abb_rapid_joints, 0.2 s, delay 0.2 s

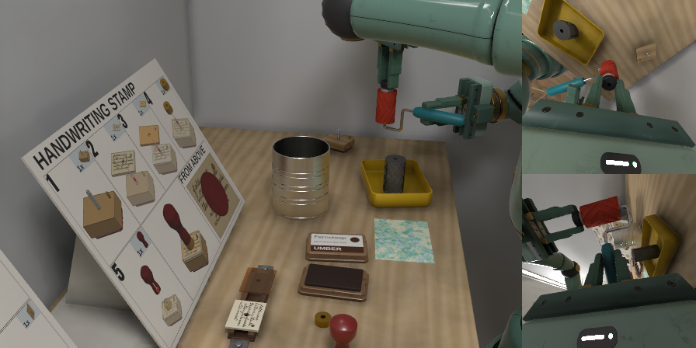R joints -24 18 -5 134 100 -41 -154, 347 -100 945, 64 77 0, 1 0 -100, 21. L joints 97 -5 -86 81 126 -115 -1, 434 -97 999, 0 0 -100, 83 -56 1, 24. Torso joints 314. Base. Camera -19 1025 1361, 50 -75 -43, -83 -55 -1
T_ROB_R: MoveAbsJ [-24.4,18.3,-5.3,134.5,99.6,-40.5,-153.6], vmax, fine, tool0;
T_ROB_R: g_MoveTo 20.7;
T_ROB_L: MoveAbsJ [97.0,-4.6,-86.0,80.6,126.1,-114.7,-1.2], vmax, fine, tool0;
T_ROB_L: g_MoveTo 23.8;
Set_torso [313.6];
Set_base [0.0,0.0,0.0];

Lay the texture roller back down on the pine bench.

T_ROB_R: MoveAbsJ [-24.5,18.1,-5.2,134.4,99.9,-40.5,-154.5], vmax, fine, tool0;
T_ROB_R: g_MoveTo 0.1;
T_ROB_L: MoveAbsJ [90.2,-5.7,-78.3,80.4,124.5,-126.3,-47.3], vmax, fine, tool0;
T_ROB_L: g_MoveTo 0.2;
Set_base [0.0,-0.1,0.0];
